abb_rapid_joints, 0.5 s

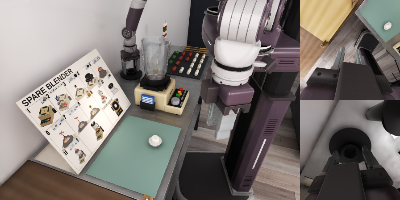R joints 15 66 31 61 0 22 46, 480 -300 38, 1 0 -100, -87 -49 0, 70. L joints 62 7 32 109 0 32 -51, 210 467 310, 0 -1 -100, 20 -98 1, 32. Torso joints 825. Base. Camera 348 817 632, 2 -81 -58, -100 -2 -1
T_ROB_R: MoveAbsJ [14.9,65.9,30.9,61.1,-0.2,21.7,46.1], vmax, fine, tool0;
T_ROB_R: g_MoveTo 69.7;
T_ROB_L: MoveAbsJ [61.9,6.8,32.4,109.3,0.2,32.0,-50.7], vmax, fine, tool0;
T_ROB_L: g_MoveTo 32.5;
Set_torso [824.6];
Set_base [0.0,0.0,0.0];

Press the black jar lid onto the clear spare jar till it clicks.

T_ROB_R: MoveAbsJ [14.9,67.6,30.6,60.0,-0.2,21.3,46.1], vmax, fine, tool0;
Set_base [0.0,0.1,0.0];
